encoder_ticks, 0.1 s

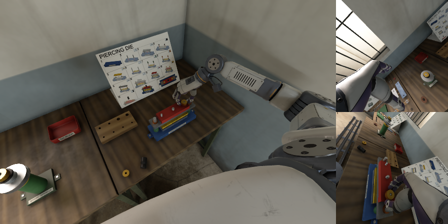R joints 34 61 -39 99 94 -66 -51, 502 -287 988, 2 1 -100, 33 94 2, 29, tips 15 25 125, 24 69 126, 7 69 125, -10 40 66, -22 39 59. L joints -1 86 58 103 92 -110 11, 358 515 1380, 0 0 -100, -100 0 0, 96, tips 15 12 123, 21 -106 124, 4 -106 125, -13 -107 122, -28 -104 102. Torso joints 812. Base. Head -24 53. Camera 118 -30 1514, 55 -24 -80, -41 -91 0
2434,2740,1609,3174,3116,1298,1473,29,15,25,125,24,69,126,7,69,125,-10,40,66,-22,39,59,2041,3030,2703,3221,3091,796,2169,96,15,12,123,21,-106,124,4,-106,125,-13,-107,122,-28,-104,102,812,0,0,2048,1774,2654

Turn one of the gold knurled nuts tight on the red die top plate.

2429,2744,1611,3178,3113,1306,1484,19,15,29,124,24,63,126,7,64,125,-10,40,66,-21,39,59,2041,3030,2703,3222,3091,796,2169,96,15,12,123,21,-106,124,4,-106,125,-13,-107,122,-28,-104,102,812,0,0,2048,1774,2654
